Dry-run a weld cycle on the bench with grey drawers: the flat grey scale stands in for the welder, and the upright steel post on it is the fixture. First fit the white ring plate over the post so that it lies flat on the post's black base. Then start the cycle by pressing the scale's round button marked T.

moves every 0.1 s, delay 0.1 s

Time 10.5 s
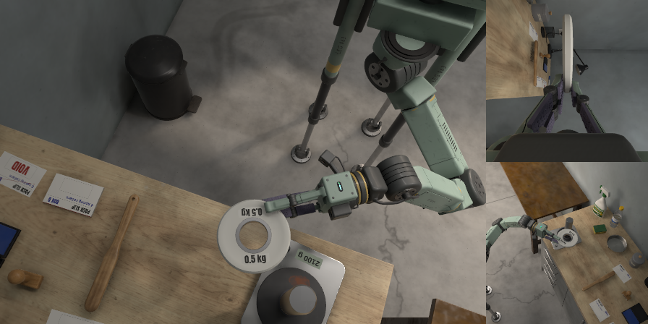C569 R518686296403500474500400499012e640751326

R523482467499495502500
R525491466499495502500
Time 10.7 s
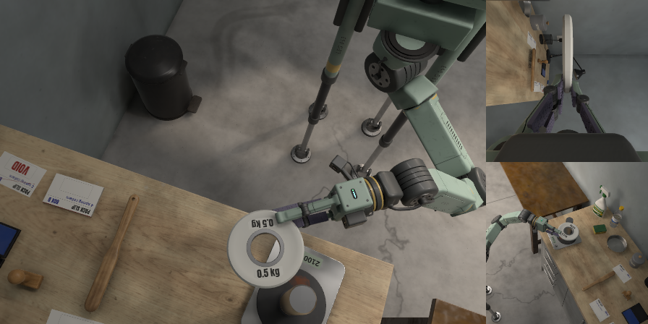C569 R523682290404500471500400499012e641748326

R525496465499496501500
R524498467499496501500
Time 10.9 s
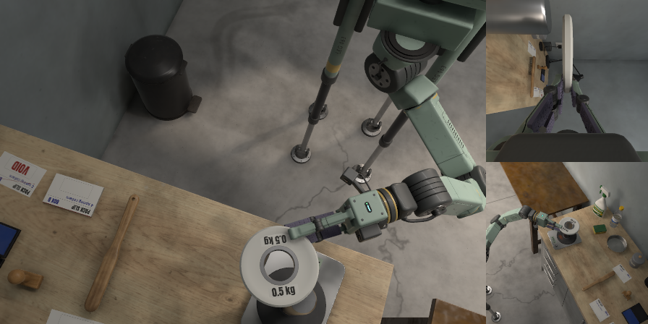C569 R529681282405500469500400499012e643748327

R519499473
R515499480498497501500
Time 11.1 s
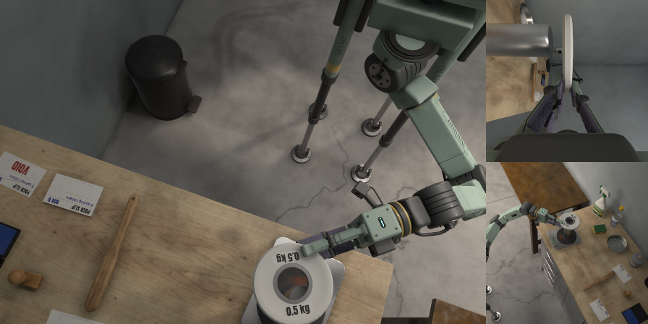C569 R533682276406499466501400499012e643749328

R508499489
hold
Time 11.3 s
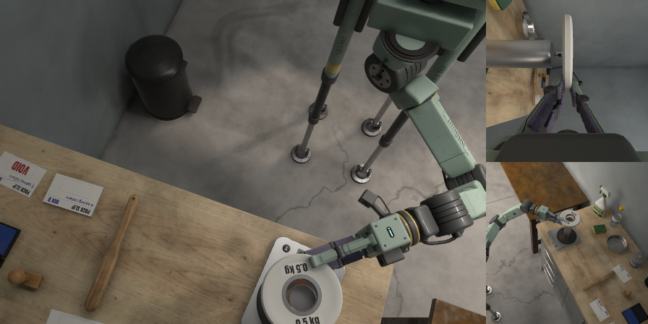C569 R535682273406499465501400500012e644749328

R500499501
hold
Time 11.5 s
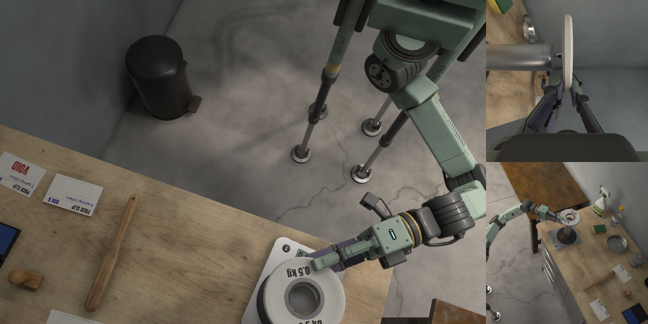C569 R535682273406499465501400500012e644749328

hold
hold
R500506500499500502500
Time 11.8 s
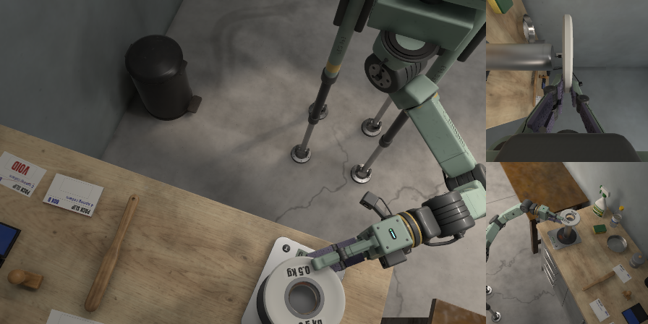C569 R535682273406499465501400500012e644749328

R501512500498500503500
R502515499
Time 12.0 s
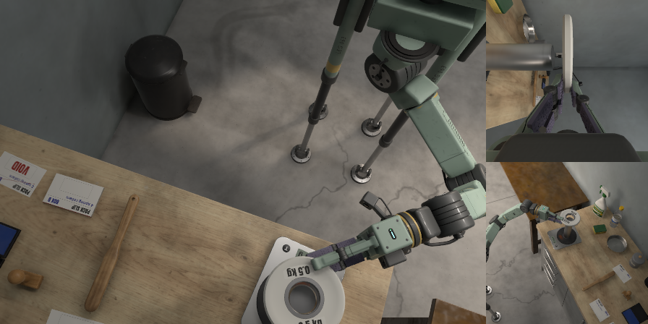C569 R535684273406498465502400500012e643752330

R501514500
R500515501
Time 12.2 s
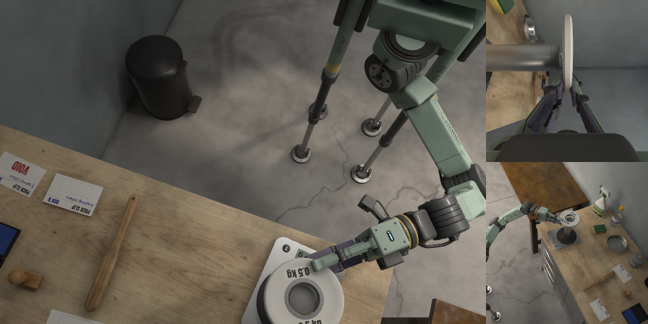C569 R536687273407497465503400501012e643756331

R500519501
R500527500
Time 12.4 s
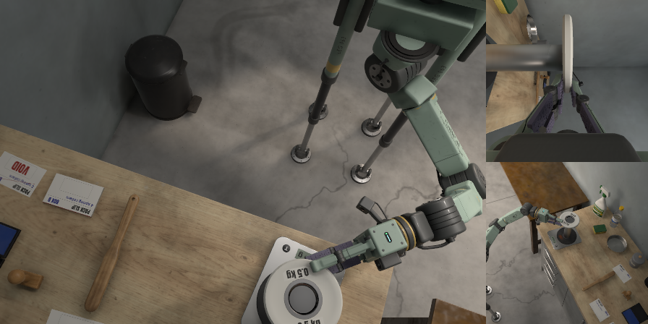C569 R536690273407497465503400501012e643759333

R500536500
R500542500
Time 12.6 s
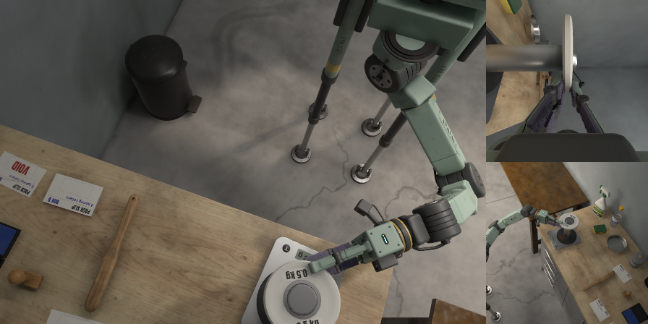C569 R536697273407497465503400501012e642765336

R500543500
R500538501
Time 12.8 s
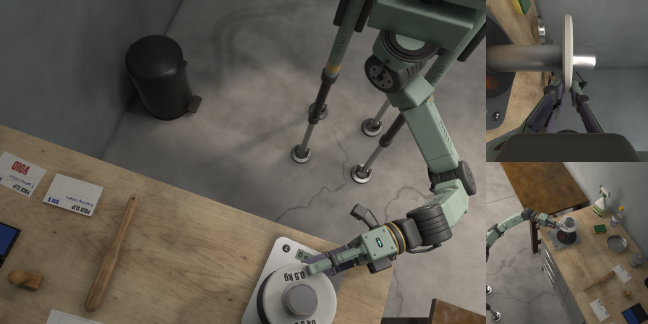C569 R536706273407496465503400501012e640772341

R500530501
R499515501
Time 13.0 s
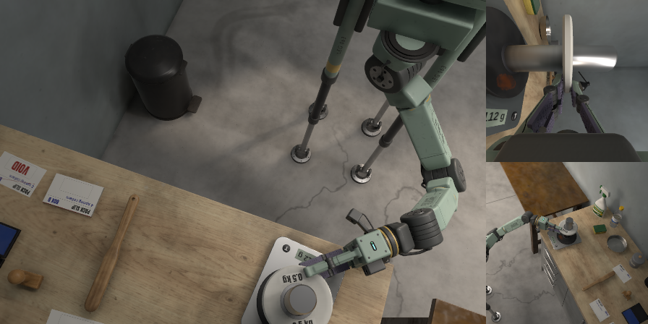C569 R536714273407496465503400501012e638777345

R500505500
hold
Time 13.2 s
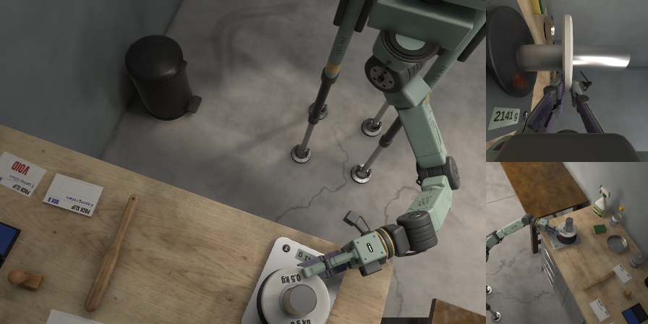C569 R536717273407497465503400501012e638778346

hold
hold
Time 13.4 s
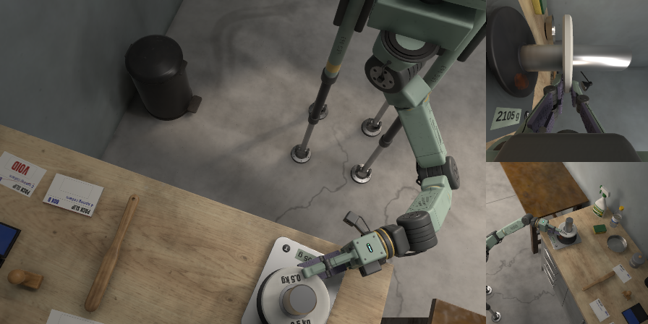C569 R536717273406497465503400501012e638778346

hold
hold
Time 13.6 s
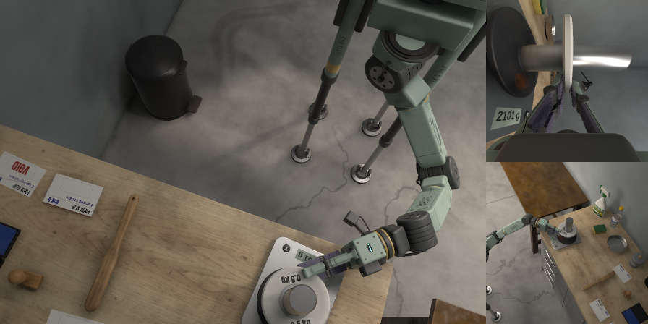C569 R536717273406497465503400501012e638778346

hold
hold
R501504501500500500518
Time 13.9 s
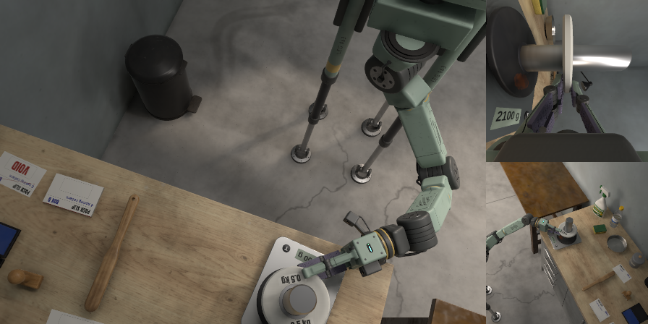C569 R536717273406497465503400501012e638778346

R501510501501500498500
R501515501502500494500
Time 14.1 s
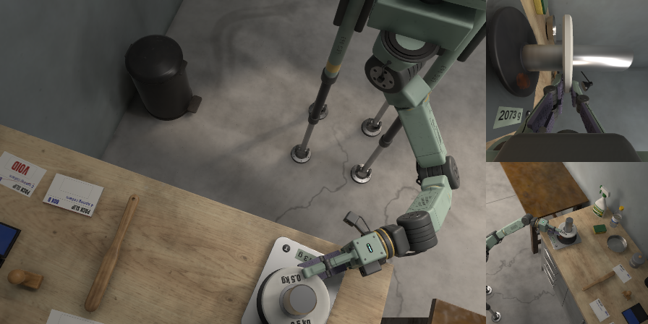C569 R536719273406499465501400500017e638778347

R502517501503500489500
R502518501504500486500
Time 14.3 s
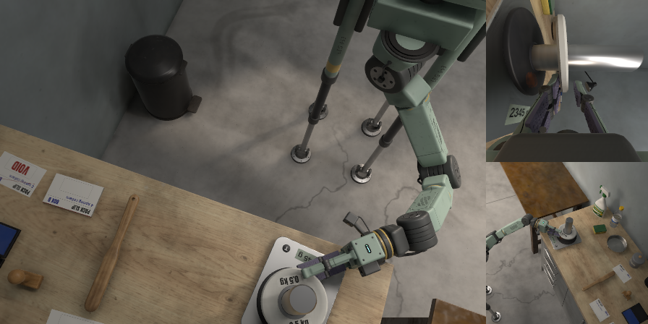C569 R536723273407506465494400497031e640777346

R503517501505500484500
R506513502506500485500
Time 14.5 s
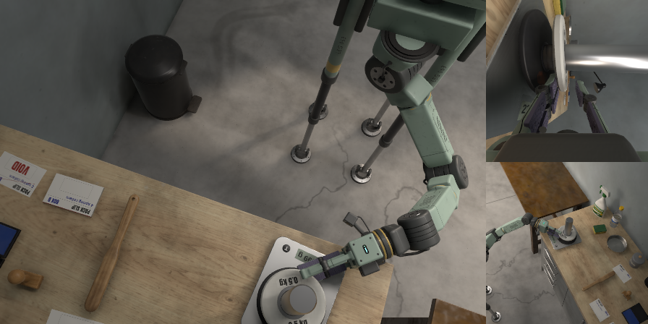C569 R537726273408518465483402494031e643772344

R509508502505500487500
R510503503504500488500
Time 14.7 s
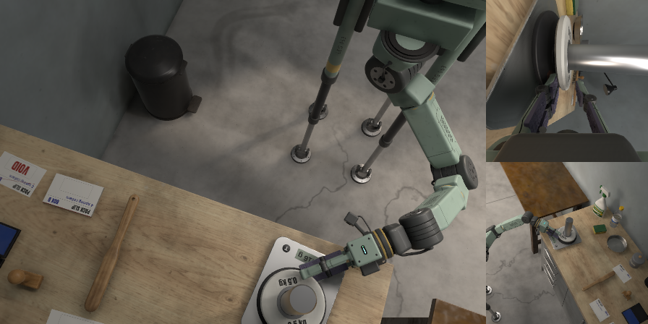C569 R538728274410528466474404490031e646767342

R511500504504500489500
R512499504504500490500
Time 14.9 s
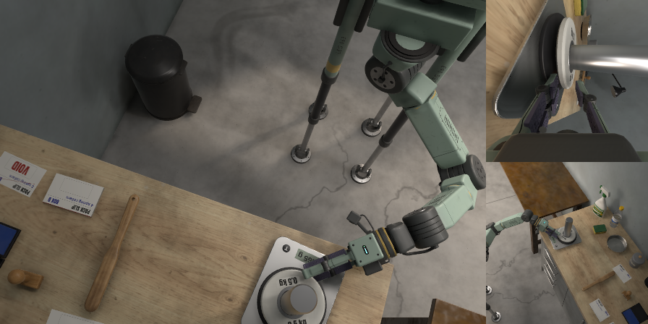C569 R540729275413536468466407487030e649762340

R513497504503500490500
R514493505504500488500
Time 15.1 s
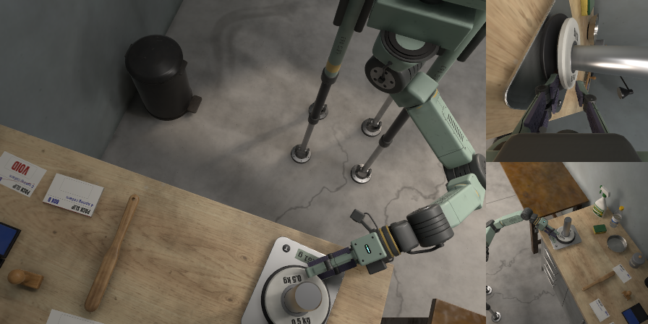C569 R542729275415543469460410485030e651758339

R515489506504499487500
R511490505502499491500
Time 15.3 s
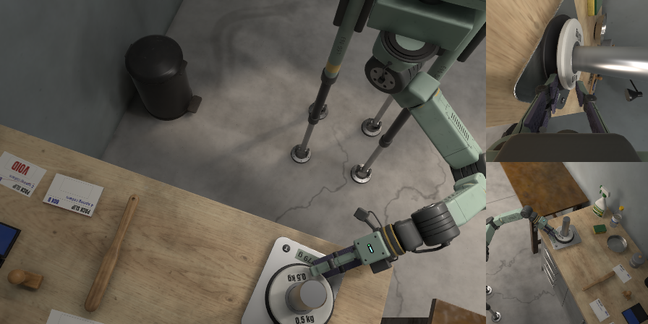C569 R545728276420552471451415481031e653750337

R505493502
hold
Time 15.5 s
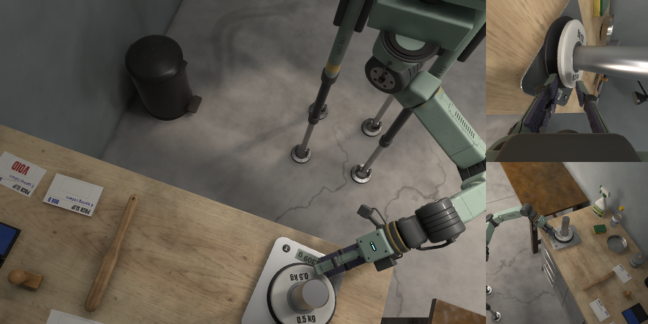C569 R546727277422555471449416480032e653748336

hold
hold
